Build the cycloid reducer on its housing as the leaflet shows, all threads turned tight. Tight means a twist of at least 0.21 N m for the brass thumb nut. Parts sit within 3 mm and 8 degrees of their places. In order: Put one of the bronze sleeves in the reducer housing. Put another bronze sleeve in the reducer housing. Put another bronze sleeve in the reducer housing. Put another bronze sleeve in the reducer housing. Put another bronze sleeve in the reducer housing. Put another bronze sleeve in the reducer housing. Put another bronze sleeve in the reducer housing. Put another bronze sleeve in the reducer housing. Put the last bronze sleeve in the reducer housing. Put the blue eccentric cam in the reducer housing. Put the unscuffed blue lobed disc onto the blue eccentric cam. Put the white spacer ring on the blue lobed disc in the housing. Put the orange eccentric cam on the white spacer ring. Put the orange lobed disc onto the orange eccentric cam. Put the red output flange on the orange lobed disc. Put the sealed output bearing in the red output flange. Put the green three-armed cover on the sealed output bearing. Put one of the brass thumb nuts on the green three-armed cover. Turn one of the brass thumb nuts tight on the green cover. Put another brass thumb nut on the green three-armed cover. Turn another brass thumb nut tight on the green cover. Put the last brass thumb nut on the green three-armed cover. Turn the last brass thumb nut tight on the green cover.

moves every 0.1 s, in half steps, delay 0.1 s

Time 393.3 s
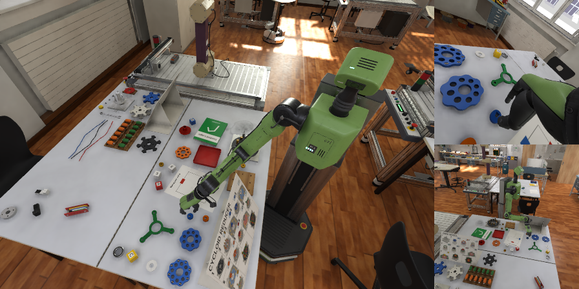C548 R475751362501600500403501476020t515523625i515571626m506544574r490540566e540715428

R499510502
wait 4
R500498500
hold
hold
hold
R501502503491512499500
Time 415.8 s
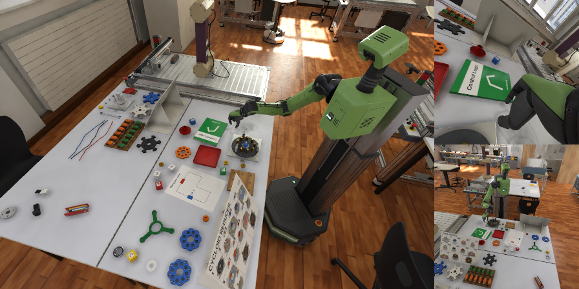C548 R534737510500600500433500574018t515523624i515570625m507543574r490541566e617710521

R487496520502510501500
hold
hold
hold
R500500500500500500500
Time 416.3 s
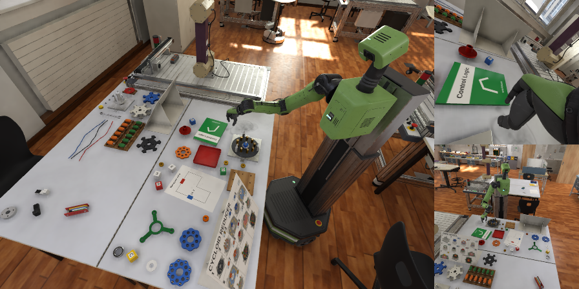C548 R531736513500600500438500578018t515523624i515570625m507543574r490541566e613708521

B500500499
B500500491
B500500475
B500500457
R502500501 B500500443
R502502501 B500500434
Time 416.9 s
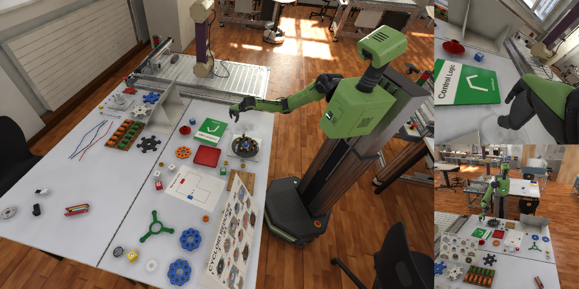C548 R537736525500600500445500583018t515523624i515570625m507543574r490541566e618708525

R502500501 B500500430
R502500501 B500500432
B500500439
B500500452
R498500499 B500500468
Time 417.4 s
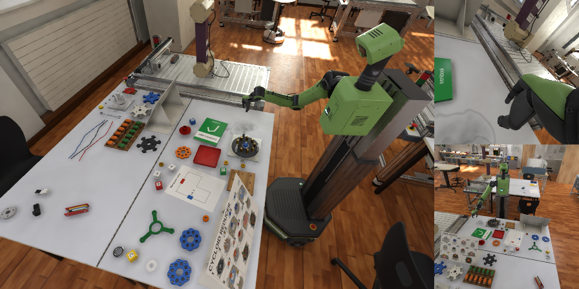C548 R560736553500600500465500594018t515523624i515570625m507543574r490541566e639708535

hold
R497498498 B502500501
B504500513
B507500522
R498500499 B510500530
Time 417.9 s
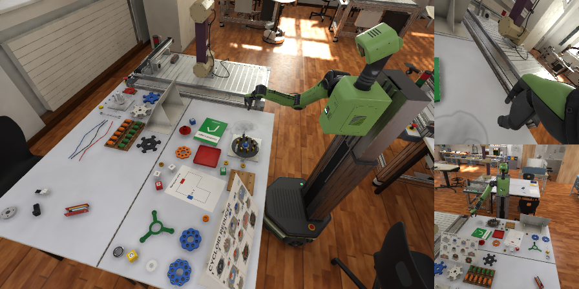C548 R561736555500600500467500594018t515523624i515570625m507543574r490541566e642708536

B513500538
B516501546
R498500499 B518501553
B521501559
B523501565
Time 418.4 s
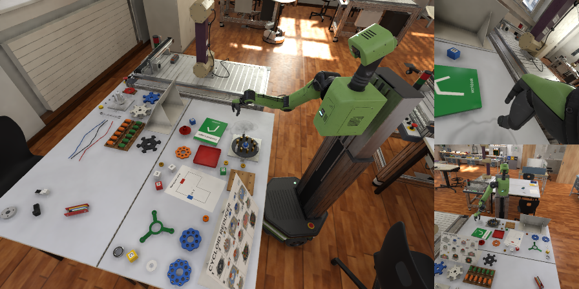C548 R537736537500600500453500588018t515523624i515570625m507543574r490541566e622708531

R499500497 B525502571
B526502576
R499500497500498500500 B527502580
B528502582
B529502586
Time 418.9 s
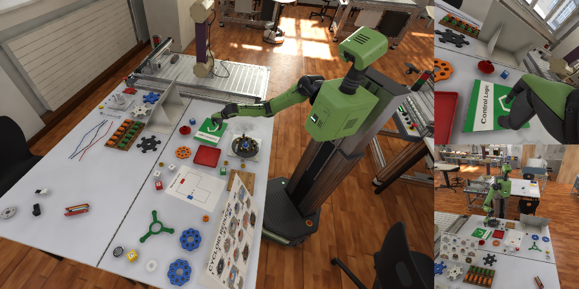C548 R504736497500600500431500572018t515523624i515570625m507543574r490541566e588708515

B530503587
B530503587
B530503585
B529502583
B528502582
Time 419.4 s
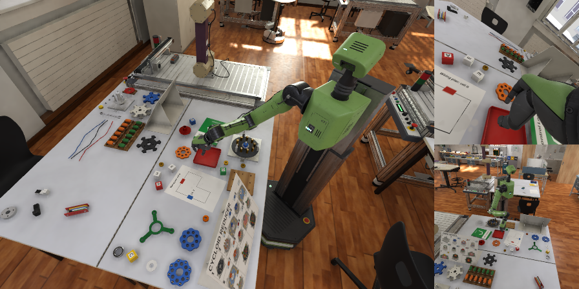C548 R480736441500600500412500547018t515523624i515570625m507543574r490541566e555708485

B527502580
B526502577
B525502571
B523502565
B520502559
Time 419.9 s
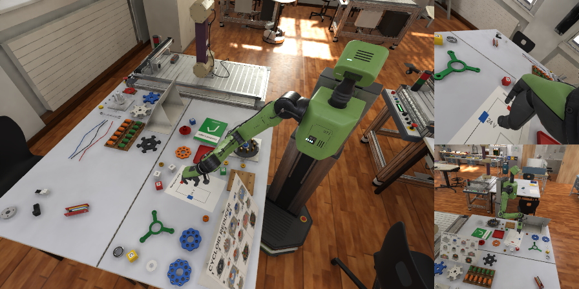C548 R474736389500600500402500521018t515523624i515570625m507543574r490541566e535708450

B518502552
B515501544
B512501536
R501500503 B509501529
R501498503500502500500 B507501522
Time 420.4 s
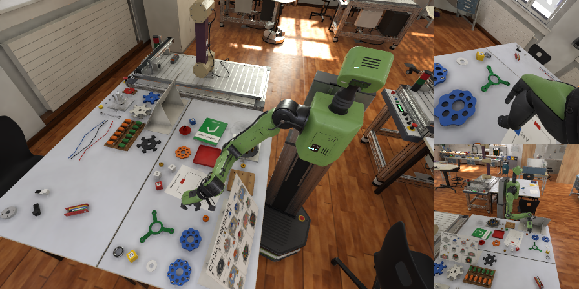C548 R478736357500600500400500505018t515523624i515570625m507543574r490541566e527708426

B504501513
R499500502
hold
hold
hold
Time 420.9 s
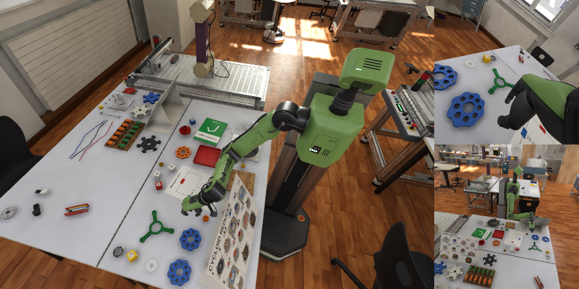C548 R479736352500600500400500503018t515523624i515570625m507543574r490541566e526708420

R501500498
hold
hold
hold
R500510486500490500500t500492500i500508500 B500500500
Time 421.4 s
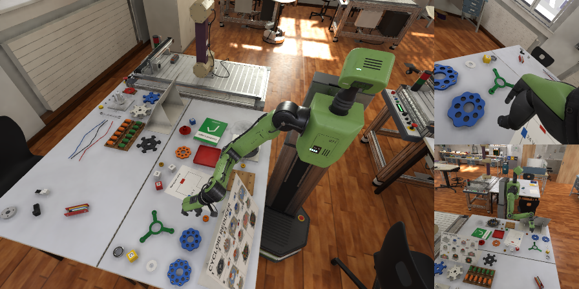C548 R479736352500600500400500503018t515523624i515570625m507543574r490541566e526708420

R497522472500478500500
R494532458500470500500i500507500
R494538451500468500500
R496546445498468499500
R494550443497468501500
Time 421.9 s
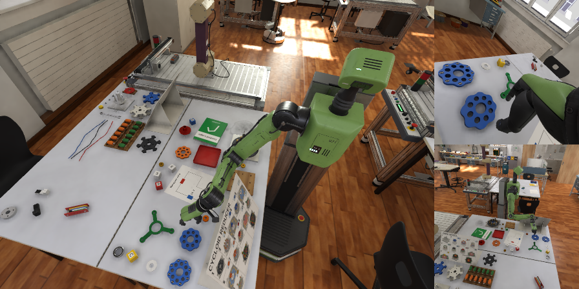C548 R478743343500600501402501481030t515516624i515578625m506543574r490541566e528710417

R496548452497474501500
R498540463499480502500
R499524480500488500500
hold
R498500499
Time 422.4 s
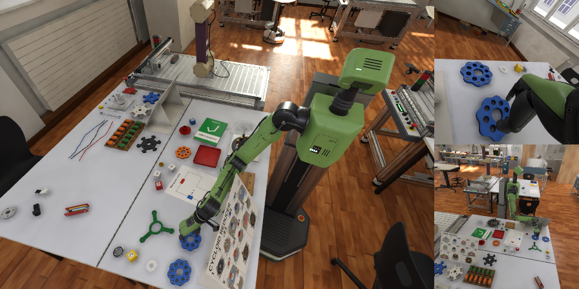C548 R478753334500600501407501464030t515515624i515578625m506543574r490541566e532712410

hold
R500504500
R500524500499496502500
R502544501497492501500
R502550501499492502500
R500540500500494500500
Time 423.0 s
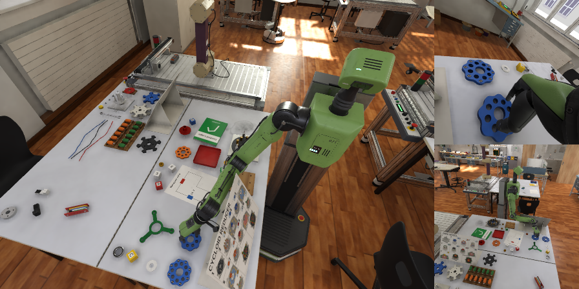C548 R477758334500600500408500462030t515515624i515578625m506543574r490541566e533713410

R500524500
hold
R502502501
hold
Rt500505500i500496500
Rt500506500i500495500
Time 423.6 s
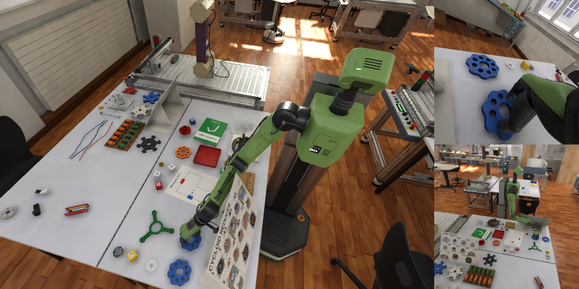C548 R478763334500600499409500459030t515516624i515578625m506543574r490541566e534713410

hold
Rt501502500i501498500
Rt501508499i501493499m500500499r500500499
Rt502513498i502487498m500500497r500500497
R496500502t501515497i501486497
R487486506500506500500t501516497i501486497m500500497r500500497
R473470511500516500500m500500497r500500497
R455456521500526500500i502486498m500500497
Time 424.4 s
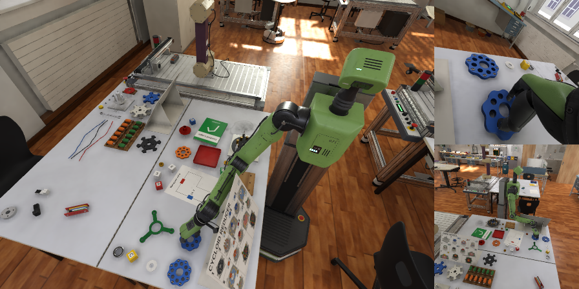C548 R477762334500600500408500461026t515518624i515575625m506543571r490541563e534713410

R438452531500534500500m500500497r500500497
R435450536500538500500
R446448541500540500500m500500497r500501497
R473440544500538500500
R503432545500536500500
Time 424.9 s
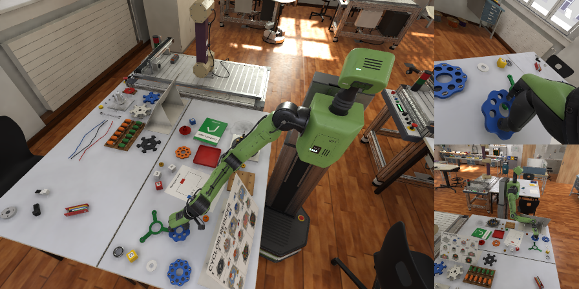C548 R463751342500600500401500489026t515519624i515575625m506544567r490541559e525707410

R544434542500526500500i501485497m500501497r500501498
R575440535500514500500
R583456526502502501500
R570468518503496499500
R541484508501494498500
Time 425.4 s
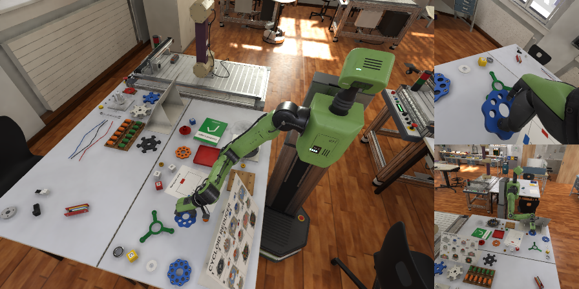C548 R474735351499600499400499508026t515519624i515575625m507545563r490543556e524707418

R517496499
hold
R501500498501500498500
hold
hold
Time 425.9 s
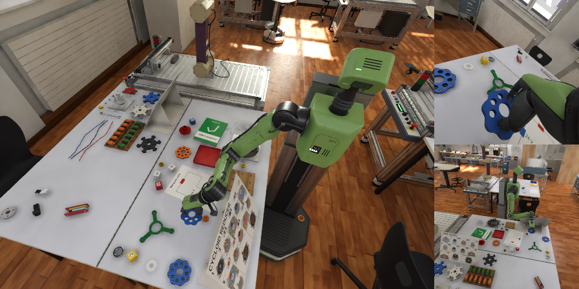C548 R479734352500600499400500506026t515519624i515575625m507545563r490543556e525707420

hold
R500494500e500494500
R500484500e500484500
R500470500e500470500
R502458501e500460500
R502448501e498454499
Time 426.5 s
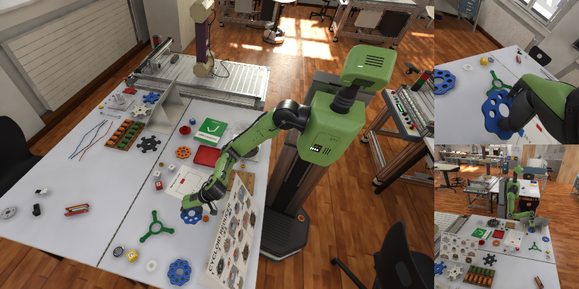C548 R479730352500600500400500506026t515519624i515575625m507545563r490543556e525704419

R500444500e497452498
R500444500e497452498
R500448500e498452499
R502452501e500454500
R500450500e500454500
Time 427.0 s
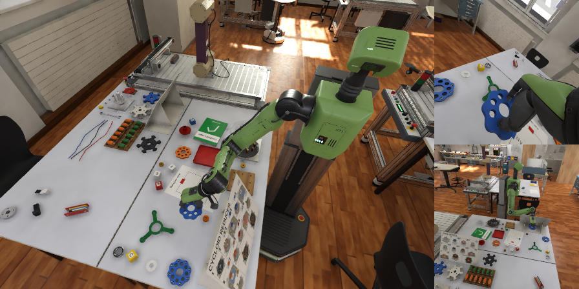C548 R479717352499600500400500506026t515519624i515575625m507545563r490543556e524692419

R500452500e500454500
R500454500e500454500
R502452501e499454502
R502452501e499454502
R500450500e499452502
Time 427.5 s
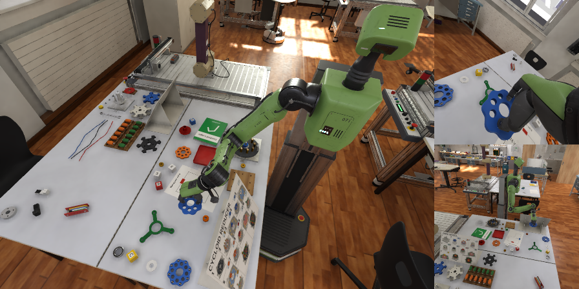C548 R480705352500600500400500506026t515519624i515575625m507545563r490543556e525679419

R499452502e500454500
R500452500e500454500
R500454500e500454500
R500462500e503456502
R500472500e502464504
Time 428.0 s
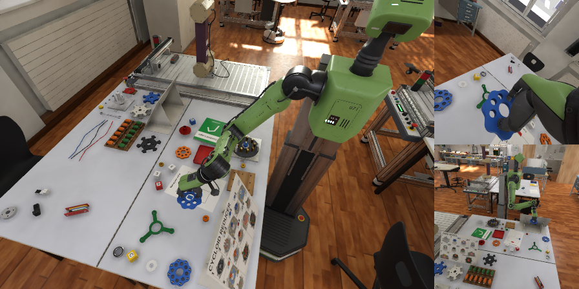C548 R479692352500600500400500506026t515519624i515575625m507545563r490543556e525667419

R502484501e502480504
hold
hold
hold
B500500496
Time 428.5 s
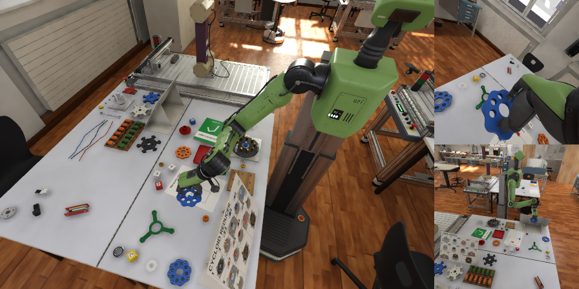C548 R480689352500600500400500506026t515519624i515575625m507545563r490543556e525662420

B500500485
B500500470
R499500502 B500500455
R498500503 B500500442
B500500432
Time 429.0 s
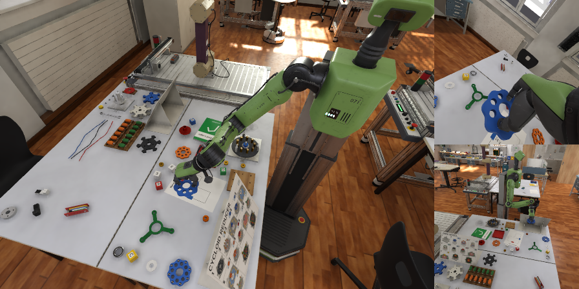C548 R474689366500600500401500515026t515519624i515575625m507545563r490543556e526662427

B500500427
R502498501 B500500424
B500500423
B500500426
B500500433
